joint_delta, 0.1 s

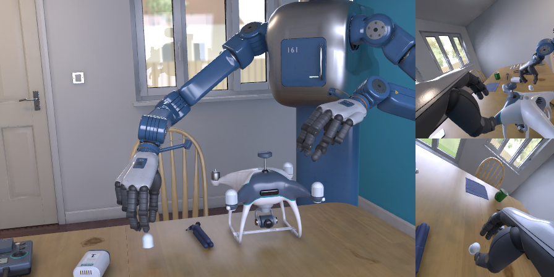R joints 48 29 -54 75 40 -56 20, 896 -191 829, 1 -1 -100, 96 29 0, 48, tips 22 32 176, 34 101 178, 9 101 178, -14 57 94, -30 56 85. L joints 4 50 -21 136 17 -52 55, 625 197 1011, 38 -36 -85, -90 5 -43, 63, tips 21 -24 176, 34 -109 178, 9 -108 178, -14 -57 93, -30 -55 85. Torso joints 449. Camera 1795 621 1283, -82 -54 -18, -54 84 -4

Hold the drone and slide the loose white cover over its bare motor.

R490490498474493525492499t500501500i500500500m500499500r500500500l500500500 L495474483472474519490499t500499500i500501500m500501500r500500501l501500500
